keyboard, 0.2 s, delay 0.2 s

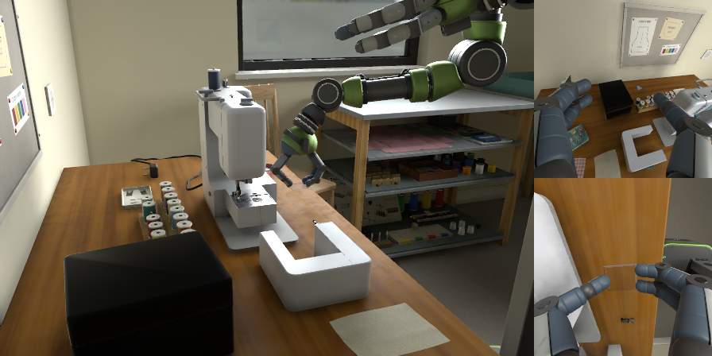R 79 393 1043, 0 100 0, 95 0 30, 30, tips 0 -25 129, 12 23 131, -12 23 131. L 108 13 562, -94 34 -3, -3 0 100, 86, tips 0 52 146, 12 -51 146, -12 -51 146. Base. Camera 433, 0 34 94, 100 0 0

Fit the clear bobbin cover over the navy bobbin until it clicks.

R> a2 r7 w4 i8 q12 x15 L> x1
